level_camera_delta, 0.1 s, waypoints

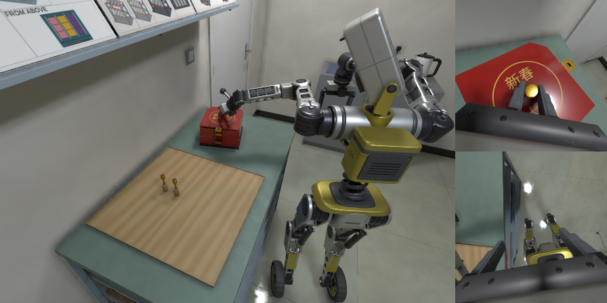R 488 511 973, 0 100 0, 100 0 -6, 110. L -18 664 1174, -41 74 54, 80 0 60, 25. Base. Camera 1664, 1 62 78, 100 -2 0

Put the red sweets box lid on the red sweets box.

R500500500 L502502498500500501475 B500500500
